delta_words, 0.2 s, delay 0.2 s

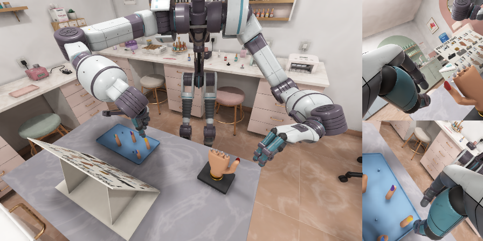R -201 510 582, 0 100 0, -3 0 100, 18, tips 22 31 153, 23 85 155, 9 54 93. L 239 451 349, -61 74 -28, 67 67 31, 11, tips 22 -42 153, 30 -73 155, 6 -73 155. Base. Camera 646, -3 62 78, 100 6 0

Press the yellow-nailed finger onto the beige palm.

R down 16 away 3 ccw 2 open 1t500500500i500501500m500500501 L right 0t500500500i500500500m500500500 B500500500
